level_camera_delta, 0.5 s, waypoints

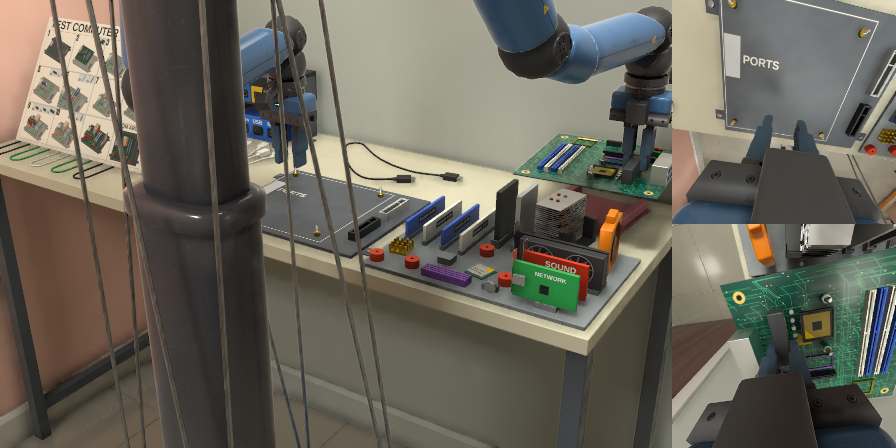R 500 532 1393, 1 100 0, -85 1 53, 17. L -98 554 1512, 0 100 0, 82 0 -58, 32. Base. Camera 1489, -1 42 91, 100 3 0

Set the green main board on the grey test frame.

R454476488500446500490 L500500500500500500501 B501500500
